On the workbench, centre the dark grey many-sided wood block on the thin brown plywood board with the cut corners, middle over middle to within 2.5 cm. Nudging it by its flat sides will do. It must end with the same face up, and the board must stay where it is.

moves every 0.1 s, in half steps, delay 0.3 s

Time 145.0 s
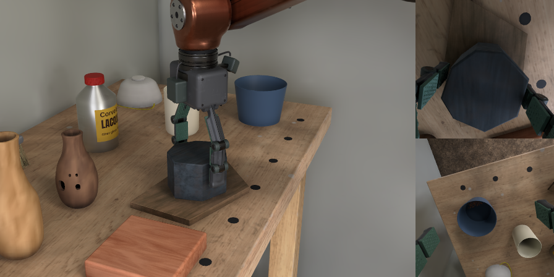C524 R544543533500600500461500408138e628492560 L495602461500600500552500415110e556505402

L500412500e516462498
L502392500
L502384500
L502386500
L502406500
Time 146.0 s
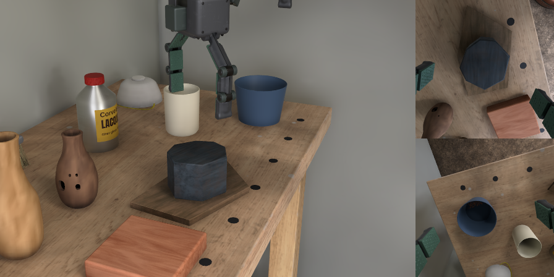C524 R544543533500600500461500408138e628492560 L495572461500600500552500415138e561494401

hold
L502500500
hold
hold
hold
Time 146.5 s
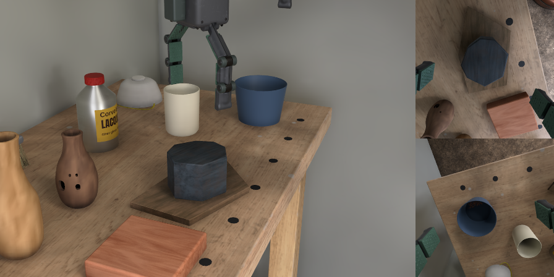C524 R544543533500600500461500408138e628492560 L495569461500600500552500415138e562493402

hold
hold
hold
hold
hold
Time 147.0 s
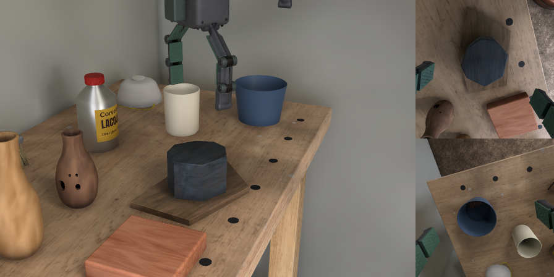C524 R544543533500600500461500408138e628492560 L495569461500600500552500415138e562493402

done
